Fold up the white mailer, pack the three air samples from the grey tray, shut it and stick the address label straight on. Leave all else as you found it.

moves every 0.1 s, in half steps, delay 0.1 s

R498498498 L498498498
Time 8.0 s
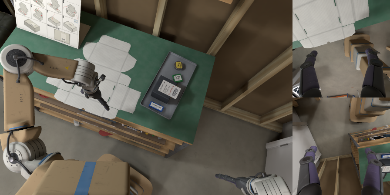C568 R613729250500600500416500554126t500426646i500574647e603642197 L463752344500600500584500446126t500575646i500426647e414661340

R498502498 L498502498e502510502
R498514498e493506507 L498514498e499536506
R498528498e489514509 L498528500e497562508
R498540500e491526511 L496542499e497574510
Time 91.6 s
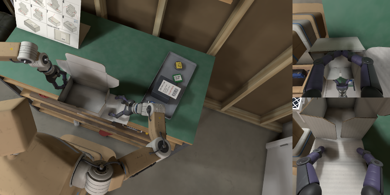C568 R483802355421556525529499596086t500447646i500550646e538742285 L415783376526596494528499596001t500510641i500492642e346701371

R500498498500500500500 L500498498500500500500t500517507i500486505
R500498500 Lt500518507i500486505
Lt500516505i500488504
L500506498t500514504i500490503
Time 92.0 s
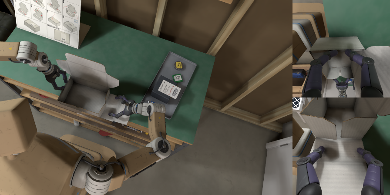C568 R483802355421556524529500596087t500447646i500551646e538742285 L415782376526596494528499596020t500518646i500482646e345701371

Lt500513503
hold
R500502498 L501516496i500492502
R501506496498500498500 L501528494498502502500
R502506496 L501532494496504503500i500492503
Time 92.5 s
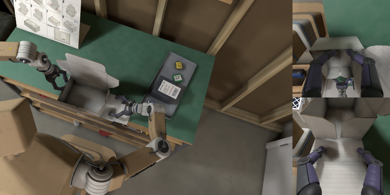C568 R483802355421556525529499596087t500447646i500551646e537742285 L415782376526596494528498596026t500522647i500480646e345700371

R502508498 L501532494t500509502
L501532494498502504500
Lt500508503
hold
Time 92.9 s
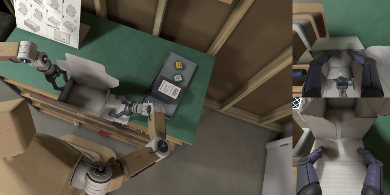C568 R483802355421556524529500596087t500447646i500551646e537742286 L415782376526596494528499596026t500523646i500480646e346701371

Lt500507503
Rt500502500i500496500 Lt500510503i500489504
Rt500509500i500490500 L501514492499506504500t500519502i500480503
Rt500514500i500482500 L503486492501510504500t500521502i500478503
Rt500521499i500473498 L517476490513532510500t500520502i500477503
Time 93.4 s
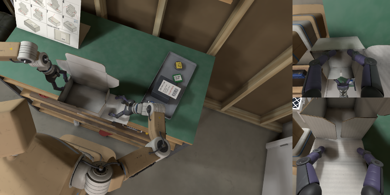C568 R483802355421556524529500596085t500448646i500550646e537742286 L415782376524597493530499595038t500530647i500475647e347700371

Rt500521498i500472497 L532482484528566516500t500502500i500489500
R499502494t500511499i500484499 L539492481540586521500t500491499i500506499
R500494500t500502500i500500501 L539496481544592522500t500489498i500511498
R494488503502498498500t500496501i500510502 L537498483542592522500
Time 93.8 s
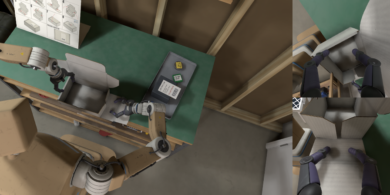C568 R484802355421557524529501596045t500464645i500526645e538742286 L421779374512599506572487568057t500536647i500462648e360694368

R484482502504498502500t500493501i500513502 L537500483543594524500i500505499e584470462
R480482499503500504500t500492500i500514500 L535500482544592522500e576468457
R480484497501500506500t500492500i500513500 L535500482542592522500e566478460
R478482497501500506500 L526524485532572516500
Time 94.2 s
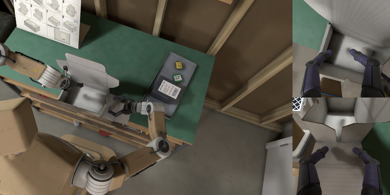C568 R481799355420555524529500596068t500456646i500541647e538742285 L430780371508595530600491501045t500531646i500469647e378687360

R478484499503500506500 L515560492521546509500
R480486499503500506500 L505584495510522503500
R480484499501500506500 L500590498504506501500e515582510
R480484499501500506500 L496576498e504582513
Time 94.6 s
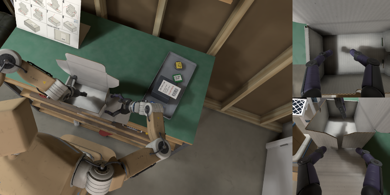C568 R477796355417551525529500596079t500452646i500547647e537743285 L433793370512591540595501470045t500531646i500469647e387693357

R478484499503500506500 L494554497e494568511
R469486502501500506500 L496530498e493546509
R459494509 L494522497i500502500
R448498515 Lt500496500i500508499
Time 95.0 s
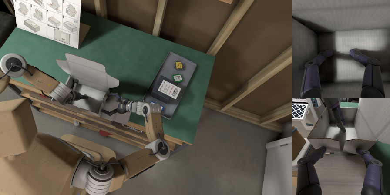C568 R472793356415547525529500596079t500452646i500548646e536745284 L434801370513590542596500470045t500530645i500469646e387705359

R445498517 L494520497t500491499i500516497
R446498515t500499500 Lt500485497i500525494
R446498513 Lt500483496i500526493
R459498509i500501500 Lt500488498i500511497
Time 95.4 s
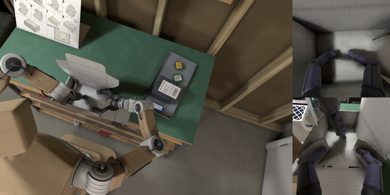C568 R461793359415547525529501596079t500452646i500547647e532748289 L435801370514590541595498470023t500525644i500486642e386706360

R479496503 Lt500509504i500480506
Lt500518506i500477507
R498498500 Lt500521507i500481505
Lt500522506i500482505
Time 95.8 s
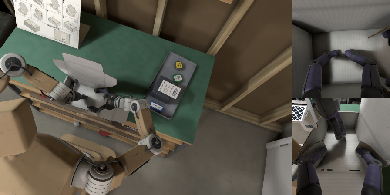C568 R457793360415547525529500596079t500452646i500547647e530750290 L433802370514590541596499470019t500519642i500483643e386706360

Rt500493500i500508500 Lt500524506i500481505
Rt500482499i500518499 Lt500526505i500481504
Rt500480498i500520499 Lt500527505i500480504
Rt500483498i500517498 Lt500526504i500480504
